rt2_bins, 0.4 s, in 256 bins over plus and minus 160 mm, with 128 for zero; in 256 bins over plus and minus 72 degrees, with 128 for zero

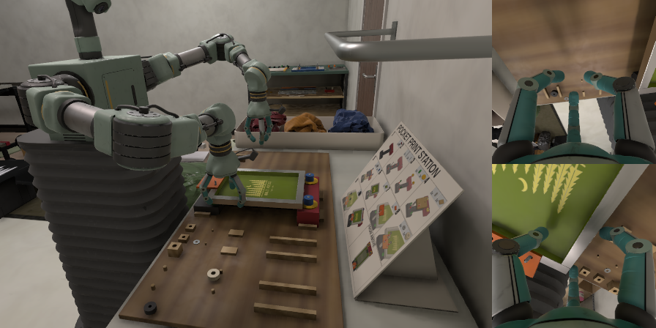R 418 -65 86, 0 15 -99, -4 -99 -15, 87, tips 0 -51 146, 44 26 147, -45 25 146. L 456 293 141, 0 0 -100, 34 -94 0, 36, tips 0 26 146, 22 -13 147, -22 -13 146. Base. Camera 661 -829 521, -21 90 -39, 98 21 -6

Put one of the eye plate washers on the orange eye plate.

0 126 121 145 128 129 122 103 128 130 128 126 128 128 130 128 128 128 128 128 128 128 128 191 128 128 128 128 128 128 128 128 128 128 128 128
